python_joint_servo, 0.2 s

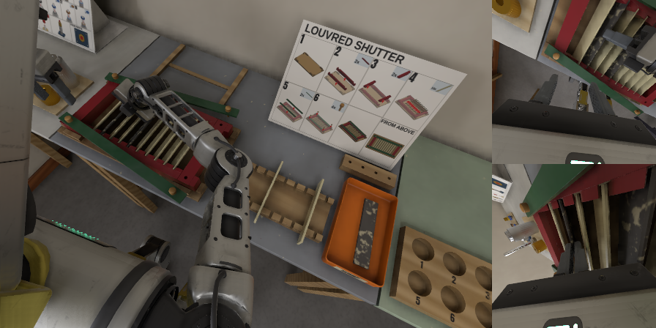R joints 67 -12 -76 57 -103 51 67, 464 263 908, 7 70 -71, -8 -70 -71, 5. L joints 78 73 -58 119 98 -110 55, 354 322 1043, 0 0 -100, 16 -99 0, 60. Torso joints 405. Base. Camera 127 -220 1486, 45 11 -89, 34 -94 6
right.servo_j([1.164, -0.215, -1.318, 1.002, -1.798, 0.885, 1.161])
right.gripper.move(0.005)
left.servo_j([1.368, 1.279, -1.004, 2.073, 1.704, -1.921, 0.964])
left.gripper.move(0.060)
torso.move(0.405)
base.move(0.000, 0.000, 0.000)

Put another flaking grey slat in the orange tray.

right.servo_j([1.165, -0.210, -1.317, 1.009, -1.798, 0.887, 1.165])
right.gripper.move(0.000)
